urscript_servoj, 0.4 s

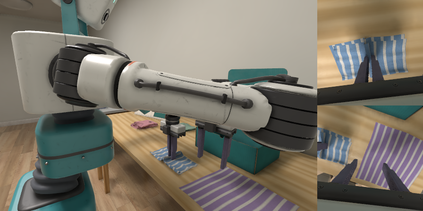R joints 76 49 -80 106 -98 88 45, 451 -204 96, 2 7 -100, 21 -98 -6, 80. L joints 68 13 -86 88 -111 88 78, 433 9 14, 0 0 -100, 6 -100 0, 9. Torso joints 374. Base. Camera 3 -558 405, 52 83 -20, 85 -53 0
servoj([1.3197, 0.8509, -1.3944, 1.8566, -1.7162, 1.5336, 0.7821]) # right
rq_move(96) # right
servoj([1.1933, 0.2315, -1.4967, 1.5414, -1.9369, 1.5444, 1.3571]) # left
rq_move(236) # left
set_torso([0.374])
set_base([0.000, 0.000, 0.0000])

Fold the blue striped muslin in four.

servoj([1.2031, 0.2331, -1.4886, 1.5483, -1.9243, 1.5580, 1.3594]) # left
rq_move(245) # left
